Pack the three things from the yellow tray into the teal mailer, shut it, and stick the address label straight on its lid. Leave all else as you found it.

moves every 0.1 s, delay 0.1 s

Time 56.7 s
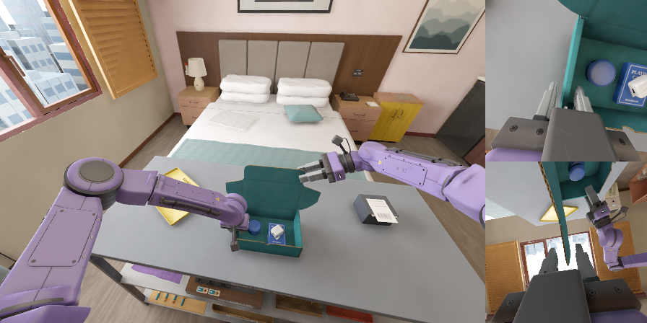C540 R549610368413547512486500401034e598555283 L494666349504597526599500485033e423568317

hold
R500499500500500500497 L500499500500500500497
hold
R500500500500500500497 L500500500500500500497
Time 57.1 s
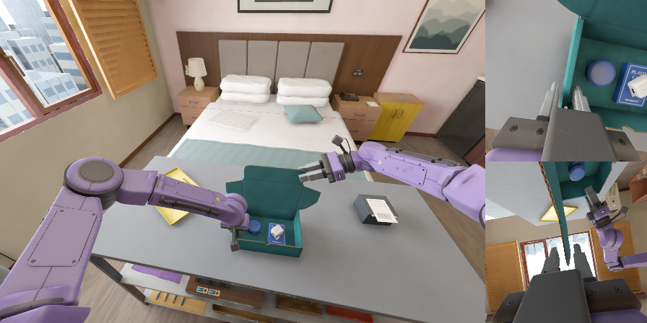C540 R549610368413547512486500401028e598555283 L494666349504597526599500485027e423568317

hold
R500500499500500500497 L500500500500500500497
hold
R500500499500500500497 L500500500500500500497
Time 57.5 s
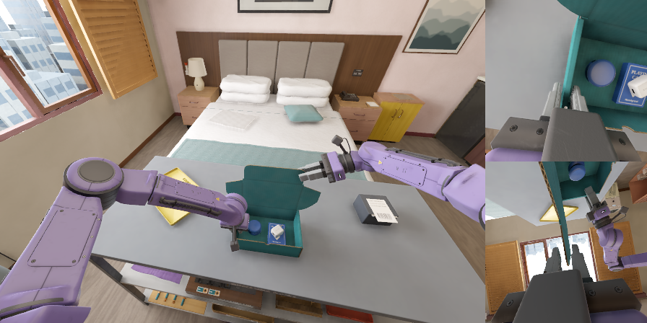C540 R549610368413547512486500401022e598555283 L494666349504597526599500485021e423568317

R500500500
R500500500500500500497 L500500500500500500497
hold
R500500500500500500497 L500500499500500500497
